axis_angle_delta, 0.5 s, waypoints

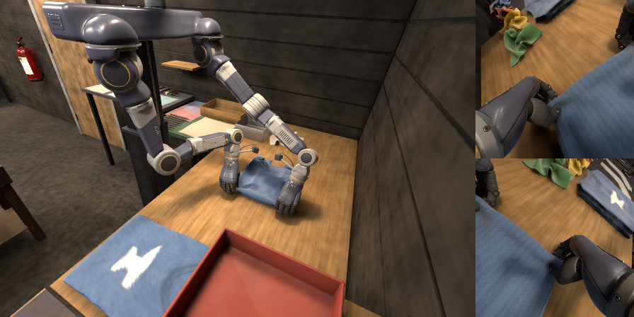R 324 48 819, 10 24 -97, 17 -96 -22, 4, tips 17 43 120, 21 62 124, 4 63 124, -12 62 122, -28 63 109. L 533 50 818, -12 23 -97, 9 97 22, 5, tips 17 -41 120, 21 -61 124, 4 -62 124, -13 -60 122, -28 -62 109. Base. Camera 634 -614 1469, -35 75 -55, 89 45 5

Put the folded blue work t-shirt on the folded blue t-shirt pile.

right position: 0.0 -0.1 -0.1; rotation: 0.97 0.24 0.00 1.1; gripper: 0.0; thumb: 0.0 1.4 -0.5; index: -0.1 -1.4 -0.4; middle: 0.1 -0.7 -0.2; ring: 0.0 -0.4 -0.1; little: 0.0 -0.4 0.0
left position: 0.0 -0.2 -0.1; rotation: 1.00 -0.09 0.00 1.4; gripper: 0.0; thumb: 0.0 -1.2 -0.4; index: -0.1 1.1 -0.3; middle: 0.0 0.7 -0.1; ring: 0.1 0.4 -0.1; little: 0.0 0.4 0.0
base: 0.0 0.0 0.0
